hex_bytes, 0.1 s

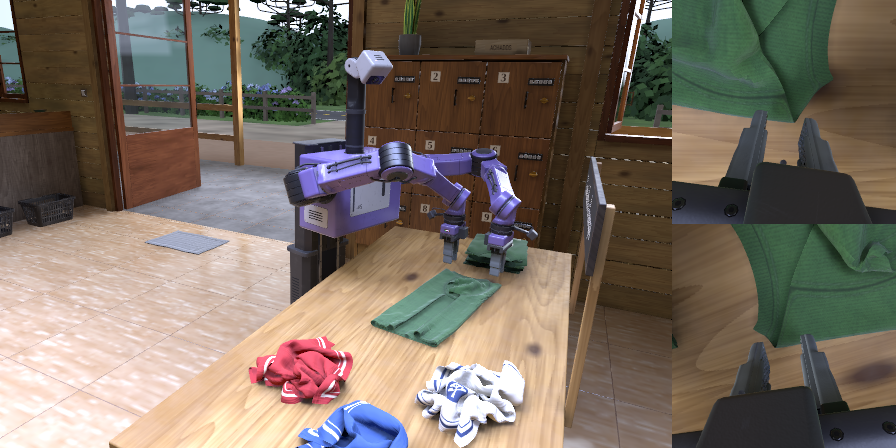R 394 554 1471, 0 100 0, -59 0 -80, 31. L 517 553 1370, 0 100 0, 60 0 80, 31. Base. Camera 1414, 1 29 96, 100 -2 0

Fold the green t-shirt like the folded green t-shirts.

7FC8078597E57F17FFACD7FD80685D841803803AC8800800800
